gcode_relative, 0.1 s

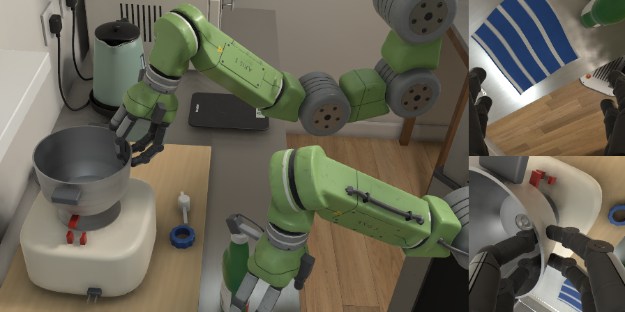R 550 -391 255, 38 -11 -92, -88 25 -40, 0, tips 18 -8 146, 18 6 146, -18 6 146, -18 -7 146. L 519 -16 198, 8 -4 -100, -94 -34 -7, 126, tips 18 74 147, 18 -74 147, -18 -74 147, -18 74 147. Base. Camera 921 388 925, -49 -62 -62, -81 58 6

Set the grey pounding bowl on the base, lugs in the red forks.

T1 G91 G1 X0.2 Y0.0 Z-6.5
